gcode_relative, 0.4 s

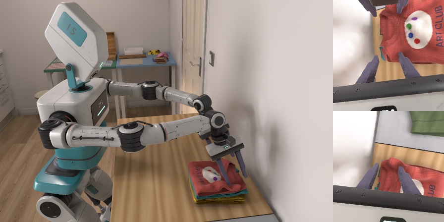R 728 -201 117, 37 -10 -92, -90 -27 -33, 60. L 698 -65 116, 40 -22 -89, -90 -30 -33, 60. Base. Camera 548 -1035 795, -9 90 -43, 100 9 -2

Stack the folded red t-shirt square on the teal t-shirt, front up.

T1 G91 G1 X-5.4 Y-1.8 Z22.2 A0.7 B0.0 C0.0 S60.0
T2 G91 G1 X-6.1 Y1.0 Z22.1 A-0.4 B0.3 C0.5 S60.1
